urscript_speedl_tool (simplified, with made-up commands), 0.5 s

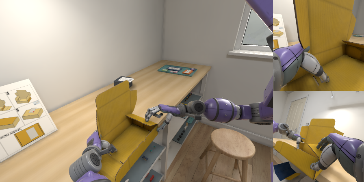R 61 448 532, -70 65 -28, -71 -67 21, 57, tips 18 10 125, 24 82 125, 6 83 125, -10 41 60. L -146 489 465, 34 76 56, 57 31 -76, 82, tips 22 1 123, 21 -96 125, 4 -96 125, -12 -96 122. Base. Camera 516, -2 45 89, 100 4 0

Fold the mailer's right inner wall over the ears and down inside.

right: speedl(in_tool([-0.018, -0.005, -0.013, 0.77, -0.27, -0.68]), a=5)
right: rq_move(90)
right: set_thumb([0.003, -0.007, -0.001])
right: set_index([-0.001, 0.009, 0.000])
right: set_middle([0.002, 0.011, 0.000])
right: set_ring([0.000, 0.000, 0.006])
left: speedl(in_tool([0.000, 0.000, 0.000, 0.00, 0.00, 0.00]), a=5)
left: rq_move(7)
left: set_thumb([0.000, 0.000, 0.000])
left: set_index([0.000, 0.000, 0.000])
left: set_middle([0.000, 0.000, 0.000])
left: set_ring([0.000, 0.000, 0.000])
set_base([0.000, 0.000, 0.000])
